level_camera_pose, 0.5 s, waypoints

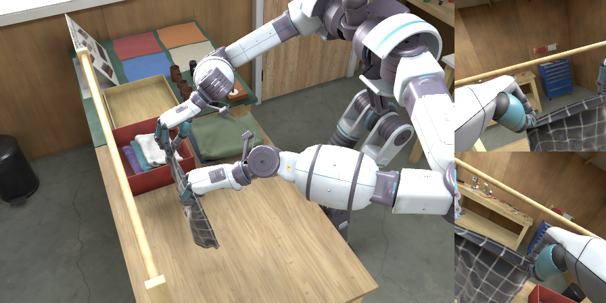R -219 897 920, -27 94 -22, -88 -33 -33, 0, tips 19 52 153, 30 64 155, 5 63 155. L -135 871 707, -45 87 19, 85 35 38, 0, tips 21 -47 154, 26 -64 155, 5 -59 154. Base. Camera 1221, -3 71 71, 100 4 0
R445724480473594478412467467000t500500500i500500500m500500500 L466718427455587519585535538000t500500500i500500500m500500500 B500500500

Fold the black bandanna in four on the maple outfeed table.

R441721480468594487413465464000t505528488i499484493m501490495 L465721424456587521585534540000t503472489i503521491m501507496
